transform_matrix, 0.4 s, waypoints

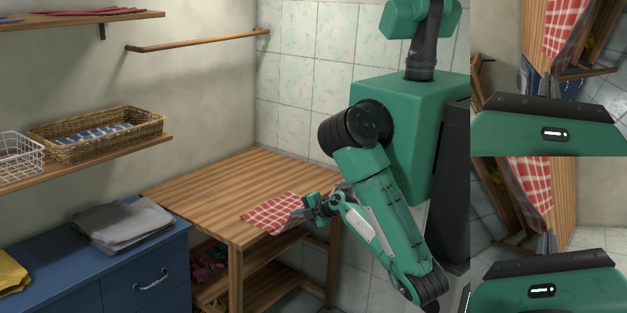R 429 -208 113, 86 13 -49, 48 6 87, 2. L 384 83 112, 86 13 -49, -48 -7 -87, 2. Base. Camera -572 1099 894, 73 -57 -38, -62 -78 0
right matrix: -0.145 0.482 0.864 0.429 0.989 0.063 0.131 -0.208 0.009 0.874 -0.486 0.113; gripper: 0.002
left matrix: 0.154 -0.483 0.862 0.384 -0.988 -0.075 0.135 0.083 -0.001 -0.872 -0.489 0.112; gripper: 0.002
base: 0.000 0.000 0.000

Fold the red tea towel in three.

right matrix: -0.142 0.620 0.771 0.459 0.990 0.083 0.116 -0.201 0.008 0.780 -0.626 0.131; gripper: 0.000
left matrix: 0.155 -0.626 0.764 0.416 -0.988 -0.102 0.116 0.089 0.005 -0.773 -0.635 0.129; gripper: 0.000
